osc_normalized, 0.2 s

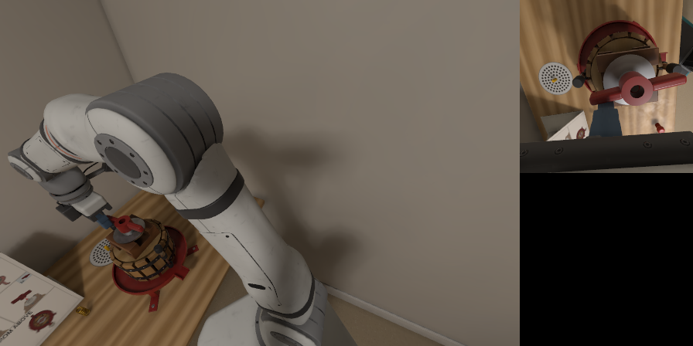R 455 348 298, 0 -1 -100, -81 -59 1, 0. Base. Camera -2 113 765, 65 -34 -68, -46 -89 0

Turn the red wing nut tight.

[0.124, -0.129, 0.001, 0.000, 0.000, 0.000, 1.00, 0.000, 0.000, 0.000]
